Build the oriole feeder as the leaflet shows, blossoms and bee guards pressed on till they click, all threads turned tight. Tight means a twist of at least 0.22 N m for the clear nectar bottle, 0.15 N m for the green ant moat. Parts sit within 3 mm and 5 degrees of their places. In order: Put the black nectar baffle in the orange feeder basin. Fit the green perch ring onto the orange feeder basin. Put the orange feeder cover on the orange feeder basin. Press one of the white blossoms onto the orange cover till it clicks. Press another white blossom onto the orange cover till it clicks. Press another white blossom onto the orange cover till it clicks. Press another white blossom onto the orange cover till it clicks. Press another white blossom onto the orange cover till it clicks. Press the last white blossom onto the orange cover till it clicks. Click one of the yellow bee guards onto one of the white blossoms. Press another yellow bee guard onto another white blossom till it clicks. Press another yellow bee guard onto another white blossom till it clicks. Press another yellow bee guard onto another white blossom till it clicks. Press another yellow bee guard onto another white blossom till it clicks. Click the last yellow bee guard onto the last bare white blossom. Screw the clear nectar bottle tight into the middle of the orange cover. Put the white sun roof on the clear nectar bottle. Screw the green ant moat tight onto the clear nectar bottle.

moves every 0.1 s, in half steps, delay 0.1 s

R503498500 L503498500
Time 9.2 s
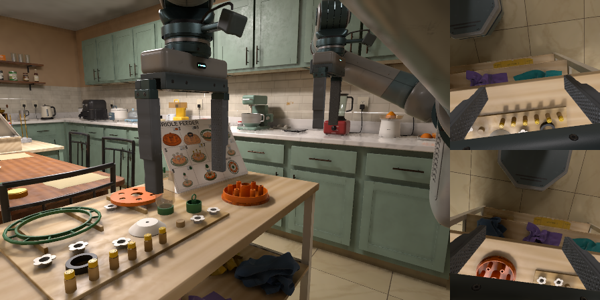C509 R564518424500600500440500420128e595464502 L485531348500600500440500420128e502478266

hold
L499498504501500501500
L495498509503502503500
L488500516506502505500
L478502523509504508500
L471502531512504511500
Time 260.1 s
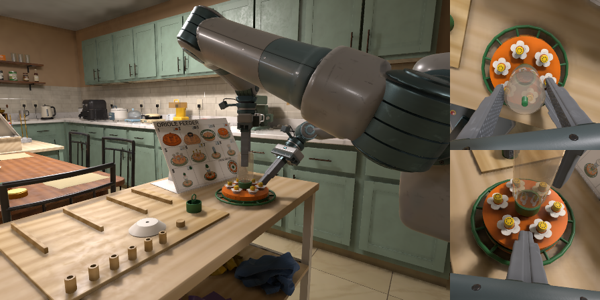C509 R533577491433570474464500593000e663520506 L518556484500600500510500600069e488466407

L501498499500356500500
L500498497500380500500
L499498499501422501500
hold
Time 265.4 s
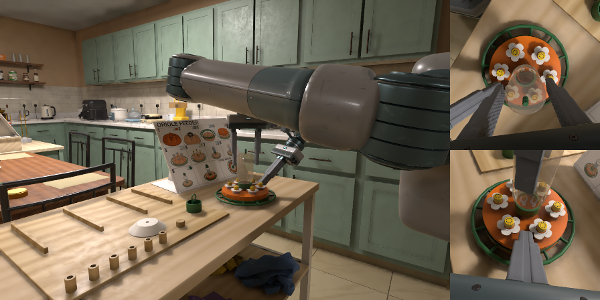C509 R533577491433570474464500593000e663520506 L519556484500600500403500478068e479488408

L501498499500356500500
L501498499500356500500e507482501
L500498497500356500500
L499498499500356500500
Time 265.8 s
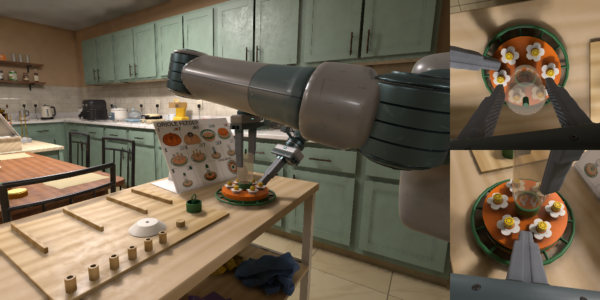C509 R533577491433570474464500593000e663520506 L518557484500600500447500415068e480486408

L499498499500356500500
L499498499503356500500
L501500499503356500500e507476498
L500500497501354499500
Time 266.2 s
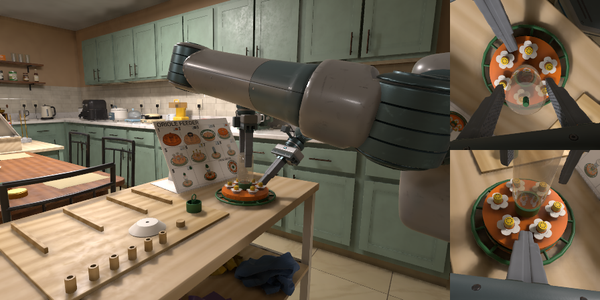C509 R533577491433570474464500593000e663520506 L518556484500600500524500403068e481483408

L500498497500354500500
L500498497500356500500
L501498499500356500500
L500498500501356499500e514472502
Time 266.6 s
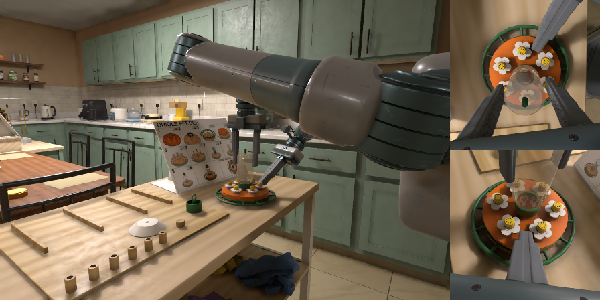C509 R533577491433570474464500593000e663520506 L518557484500600500587500450068e482478408

L500500497501356499500
L499498499500356500500
L499498499500356500500
L499498499500356500500
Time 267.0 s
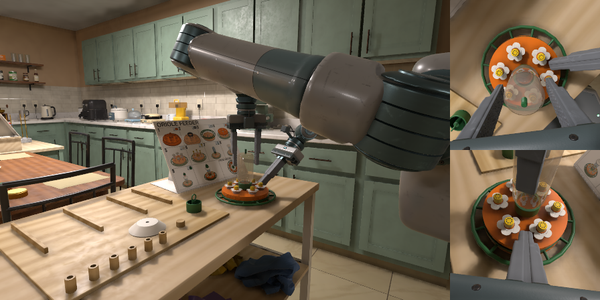C509 R533577491433570474464500593000e663520506 L518557484500600500596500527068e484473407

L499498499500356500500
L500500497500356500500
L501498499500356500500
L501498499500356500500e526466505
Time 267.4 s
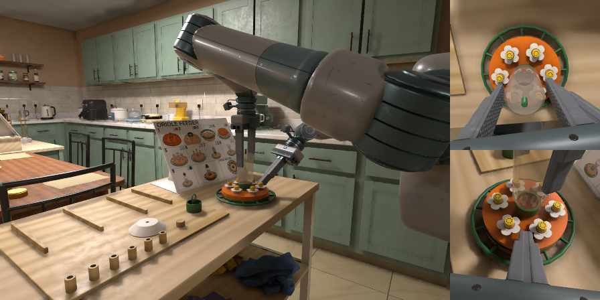C509 R533577491433570474464500593000e663520506 L518557484500600500548500588068e486469407

L500498497500356500500
L499498499500356500500
L499498499500362500500
L499498499500400500500
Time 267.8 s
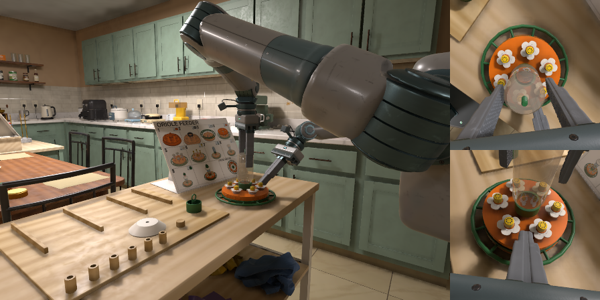C509 R533577491433570474464500593000e663520506 L519557484500600500470500595068e490463407

L499498499500442500500
hold
L500500497500492500484
hold
